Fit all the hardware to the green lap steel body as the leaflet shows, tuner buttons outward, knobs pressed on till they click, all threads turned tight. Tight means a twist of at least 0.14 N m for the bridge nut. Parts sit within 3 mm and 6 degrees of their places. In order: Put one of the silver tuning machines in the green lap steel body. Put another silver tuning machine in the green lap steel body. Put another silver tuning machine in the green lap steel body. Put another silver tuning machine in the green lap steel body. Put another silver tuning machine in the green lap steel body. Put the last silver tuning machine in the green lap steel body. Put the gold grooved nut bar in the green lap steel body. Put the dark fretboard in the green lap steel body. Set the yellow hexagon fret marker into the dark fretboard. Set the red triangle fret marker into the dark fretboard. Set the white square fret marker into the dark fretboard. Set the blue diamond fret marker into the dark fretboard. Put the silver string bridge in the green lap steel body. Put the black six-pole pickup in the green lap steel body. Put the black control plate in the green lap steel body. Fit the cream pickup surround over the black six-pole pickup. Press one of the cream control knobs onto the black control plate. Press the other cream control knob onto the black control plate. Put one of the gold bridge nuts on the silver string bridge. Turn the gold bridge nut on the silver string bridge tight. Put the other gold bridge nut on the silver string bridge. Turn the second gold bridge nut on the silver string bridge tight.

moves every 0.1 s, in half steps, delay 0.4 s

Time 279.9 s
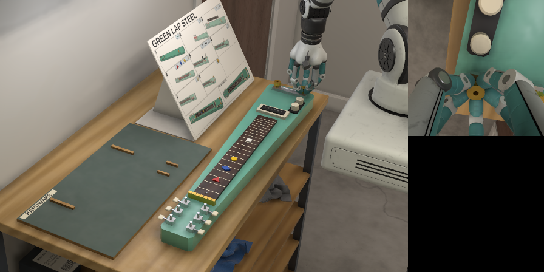C533 R584728674500600500472500596016t500484646i515494647m510513646r491513646l484495646e596585611

R499498498500610500500
R499498498500608500500
R499498498500608500500
R501498497502610499500
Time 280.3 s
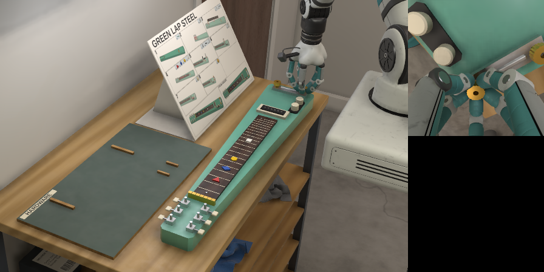C533 R584728674500600500549500587016t500484646i515494646m510513646r491513646l484495647e596585611

R501498497502610499500
R499498498500608500500
R499500498500608500500
R499500498500608500500
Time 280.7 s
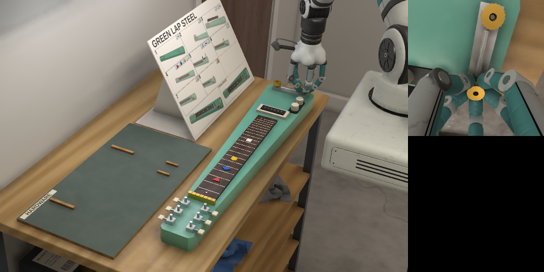C533 R584728674500600500597500524017t500484646i515495647m509513646r490513646l484495647e596585611

R499498498501608502500i489502495
R501498497500602500500
R501498497500566500500
hold
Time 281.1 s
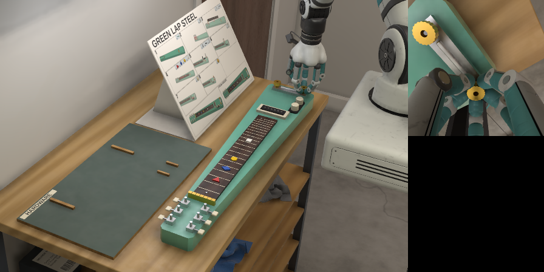C533 R584728674500600500585500447017t500484646i515495647m510513646r491513646l484495646e596585611

hold
hold
R499500498500496500500t500503498i494501497m496496497r503496497l506502497
R499498498500490500500t500499500i499500500m500499500r500499500l501500500
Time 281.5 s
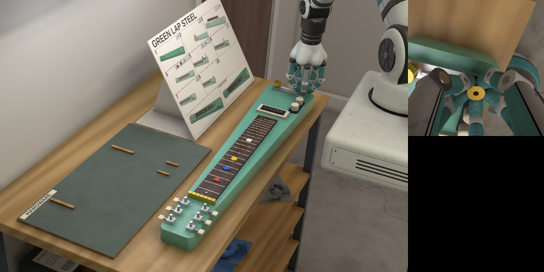C533 R584728674500600500541500409017t500484646i515495647m510513646r491513646l484495646e596585611

R499498498500480500500i501500500m500501500r500501500l499500500
R499498498500468500500r500501500
R501500497500438500500t500499500i500499500m500501500r500501500l499500500
R501498497502410499500i500499500m501500500r499501500l499500500
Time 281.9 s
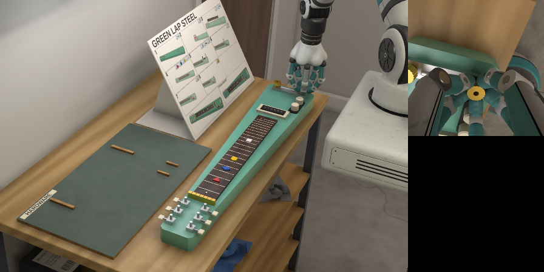C533 R584728674500600500543500410017t500484646i516495647m510514647r490513646l484495647e596585611

R501498497502396499500t500496500i503498499m503502499r498503499l497499500
R501496497500394500500m502502499r498503499
R501498497500394500500t500498500r499502500
R502498499500392500500
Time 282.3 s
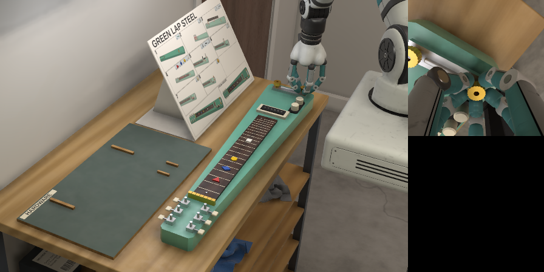C533 R584728674500600500572500430021t500482647i517495648m510515647r489515647l483494647e596585611

R501498497500392500500i501500500l499500500
R501498497500394500500t500499500
R501498497500394500500m500500501
R501496497500394500500
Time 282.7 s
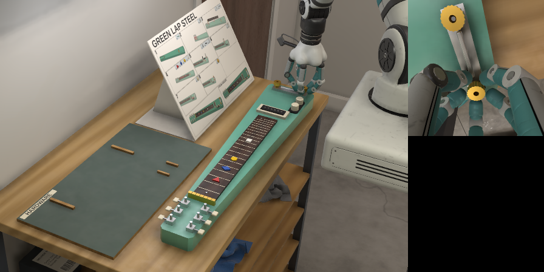C533 R584728674500600500600500491026t500479647i520493647m512517646r488517646l480494647e596585611

R501496497500394500500
R501498497500392500500
R501498497500392500500
R499498498500394500500
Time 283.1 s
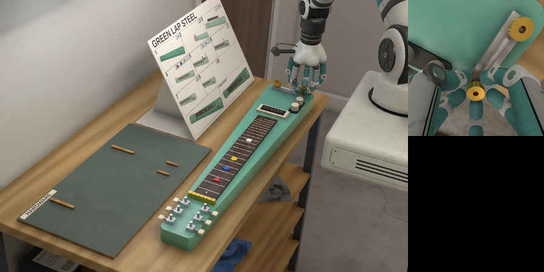C533 R584728674500600500569500572028t500478647i521493647m513517647r488517646l480494647e596585611

R499498498500394500500
R501498497500394500500
R501498497500392500500
R501498497500392500500
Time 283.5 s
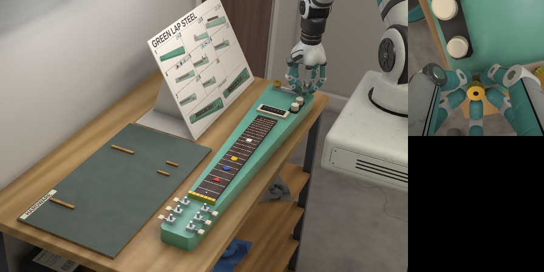C533 R584728674500600500498500600027t500478647i521493647m512517647r488517646l480494647e596585611

R501498497500394500500
R501498497500394500500
R501498497500394500500
R501498497500394500500
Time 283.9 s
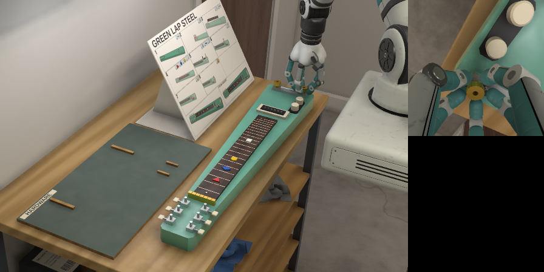C533 R584728674500600500427500568027t500478647i521493647m512517647r488517646l480494647e596585611

R501498497502392499500
R501498497503392501500
R501496497500394500500
R502496499500394500500
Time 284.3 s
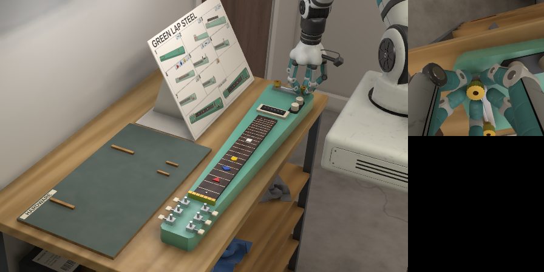C533 R584728674500600500400500497027t500478647i521493647m512517647r488517646l480494647e596585611

R499498498500394500500
R501498497500394500500
R501498497500412500500
R501498497501454502500
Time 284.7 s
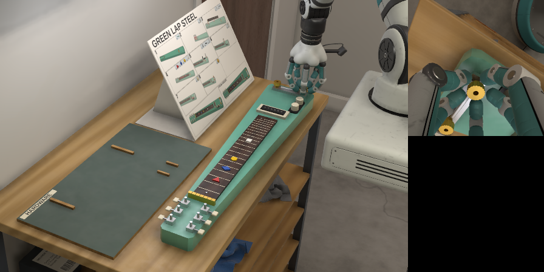C533 R584728674500600500432500427027t500478647i521493647m512517647r488517646l480494647e596585611

hold
hold
R501498497502504499500t500501500i499501500m499498500r501499500l502500500
R501496497502510499500t500505500i495502500m497495500r503496500l505501500
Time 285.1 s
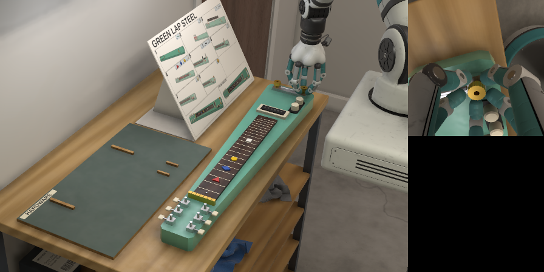C533 R584728674500600500493500400027t500478647i521493647m512517647r488517646l480494647e596585611

R501496497500520500500m497495500
R502496499500534500500t500505500i495501500m496495500r503496500l505502500
R502498499500562500500t500505500i499500500m499499499r503496500l505502500
R501498497500590500500t500501500i498501499m497497498r501498499l502501499
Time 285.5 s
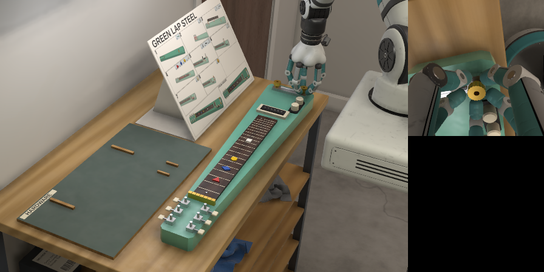C533 R584728674500600500493500400026t500479647i520494647m512516647r488517647l480494647e596585611

R501498497500604500500t500503498i493503496m494493495r503494496l507501496
R501498497500606500500t500506496i488505494m491489493r506491494l511502493
R501498497500606500500t500507496i488505494m491489493r506491494l512502493
R501498497500608500500t500507496i489504494m491490493
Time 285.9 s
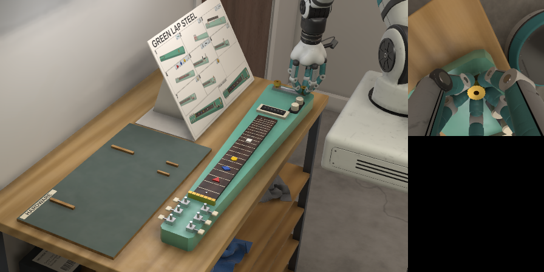C533 R584727674500600500459500409018t500484647i517494648m511514648r491514648l484496648e596585611

R501498497500608500500
R501496497500608500500
R501496497500606500500
R502498499500606500500
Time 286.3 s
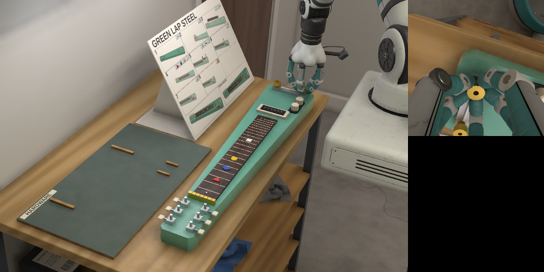C533 R584728674500600500406500465016t500484646i516495647m510512647r491513646l484496647e596585611

R501498497500608500500
R501496497502608499500
R501498497502606499500
R501498497501606502500
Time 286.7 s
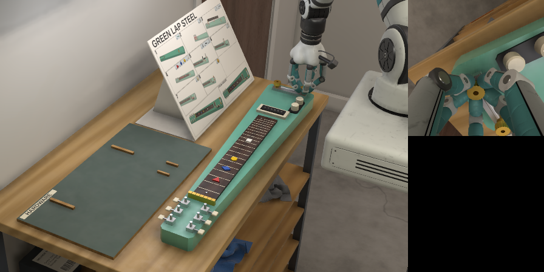C533 R584728674500600500409500542016t500484646i516495647m510512647r491513646l484495647e596585611

R501496497501608502500
R501496497500608500500m491491494r507493495l512501494
R501498497500606500500
R501498497500606500500
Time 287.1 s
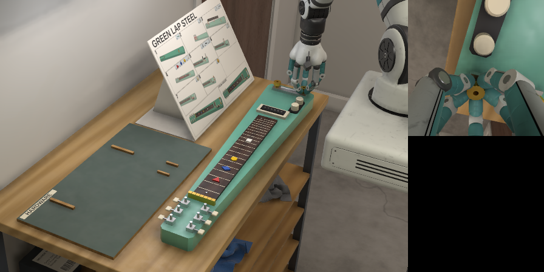C533 R584728674501600500466500594016t500484646i516495647m510512647r490513646l484495647e596585611

R501498497502608499500
R501498497502608499500
R501496497501606502500
R501498497501606502500
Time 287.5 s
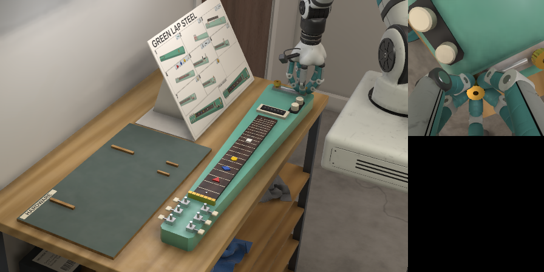C533 R584728674500600500543500590016t500484646i516495647m510512647r491513646l484495647e596585611

R501498497500608500500
R501498497500608500500
R501498497500606500500
R501498497500606500500
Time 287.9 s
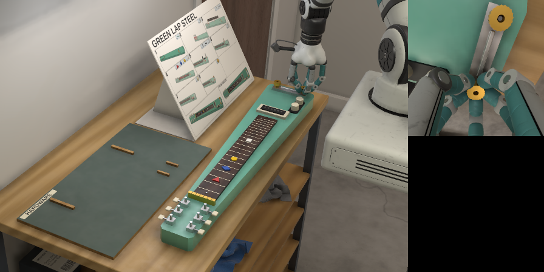C533 R584728674500600500594500533016t500484646i516495647m510512647r491513646l484495647e596585611

R501498497502608499500
R501498497502608499500
R501498497500586500500
R502498499500546500500
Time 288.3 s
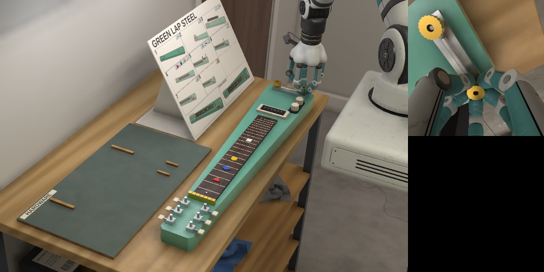C533 R584728674500600500594500465016t500484646i516495647m510512647r491513646l484495647e596585611

hold
hold
R501496497500494500500t500506497i492502496m492493495r506494496l510501495
R501496497500488500500t500502499i497501498m497497498r502498498l504500498
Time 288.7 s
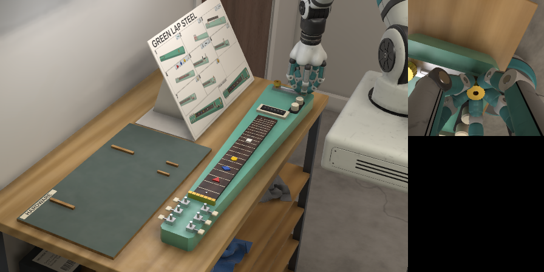C533 R584728674500600500543500410016t500484646i516495647m510512647r491513646l484495647e596585611

R501498497500480500500t500499500i501500500m501500500r500501500l499500500
R501496497501468502500m501500500
R501496497501438502500t500499500m501500500r500501500
R502498499500410500500i500499500m501501500l499500500
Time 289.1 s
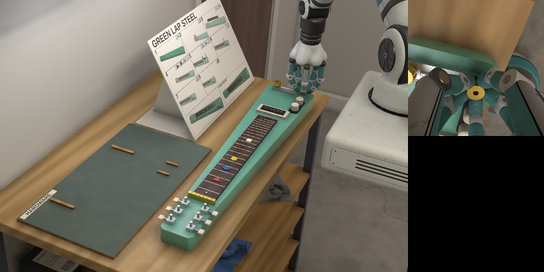C533 R584728674501600500543500410016t500484646i516495647m509513647r490513646l484495647e596585611

R501498497500396500500t500498500i502499500m502502500r499502500l497499500
R501498497500394500500t500496499i503499499m502503499r498503499l496499499
R501498497500394500500t500497500i503499500
R501498497500392500500m502503499r499502500
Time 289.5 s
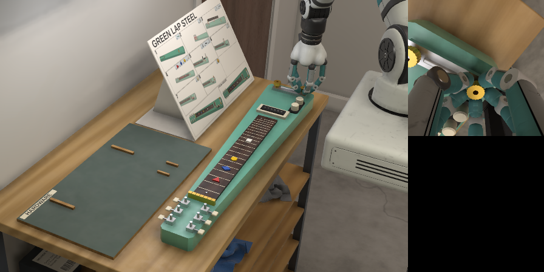C533 R584728674500600500571500430020t500482647i517495647m511514648r489514647l483494647e596585611

R501498497500392500500
R501496497500394500500m500501500l500500501
R501496497500394500500
R501498497500392500500
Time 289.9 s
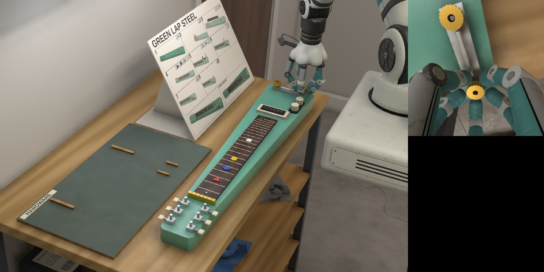C533 R584728674500600500600500501026t500478646i520494646m512516647r487517646l479493646e596585611

R499498498500392500500
R499498498500394500500
R501498497500394500500
R501498497500394500500
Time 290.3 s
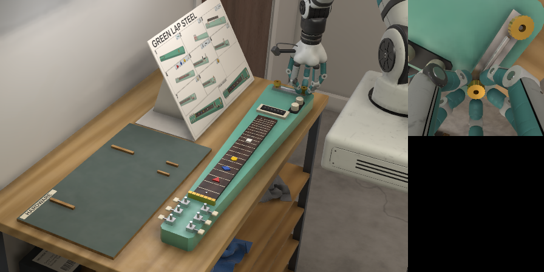C533 R584728674500600500570500572028t500478647i520493647m513518647r487518646l479493647e596585611

R501498497500394500500
R502498499500392500500
R501498497500392500500
R501498497500394500500
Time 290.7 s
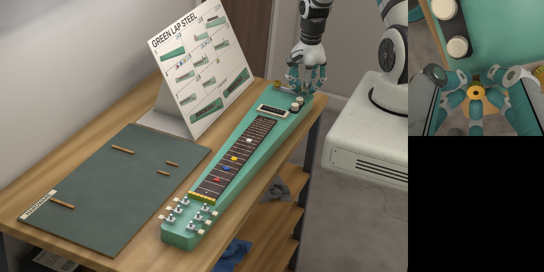C533 R584728674500600500498500600028t500478647i520493647m513518647r487518646l479493647e596585611

R501496497500394500500
R501496497500392500500
R501498497500392500500
R501498497500394500500
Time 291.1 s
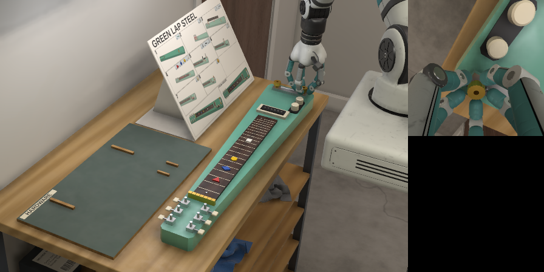C533 R584728674500600500427500569028t500478647i520493647m513518647r487518646l479493647e596585611

R501498497502394499500
R501498497502394499500
R501498497500394500500
R501498497500392500500
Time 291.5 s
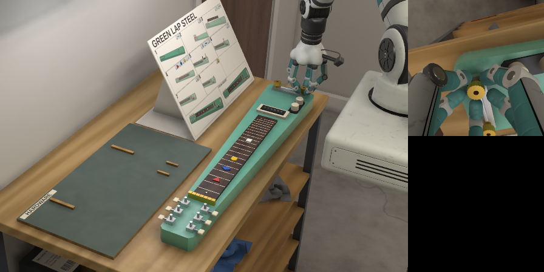C533 R584728674500600500400500506028t500478647i520493647m513518647r487518646l479493647e596585611

R501498497500392500500
R501498497500394500500
R499498498500414500500
R501498497500454500500
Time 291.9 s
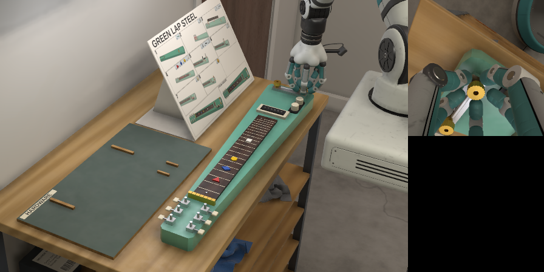C533 R584728674500600500432500427028t500478647i520493647m513518647r487518646l479493647e596585611

hold
hold
hold
R499496498502504499500t500503500i497501500m498497500r502498501l504501500
